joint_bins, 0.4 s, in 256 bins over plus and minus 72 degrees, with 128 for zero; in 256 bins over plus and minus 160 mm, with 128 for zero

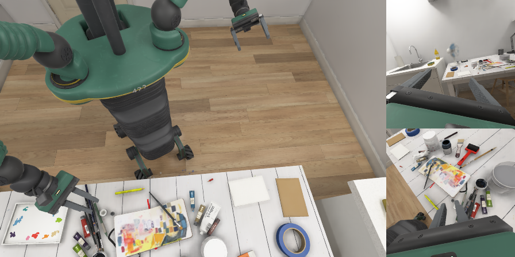R joints 44 37 13 120 64 26 51, 483 -314 876, 44 32 -84, 58 -81 -1, 26. L joints 108 50 8 108 56 94 -3, 222 514 1020, 94 -33 -7, -33 -84 -42, 110. Torso joints 636. Base. Camera 697 -71 1590, -37 25 -89, 50 87 3

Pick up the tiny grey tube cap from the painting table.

129 146 138 120 140 114 114 59 128 128 128 128 128 128 128 255 128 128 128 128
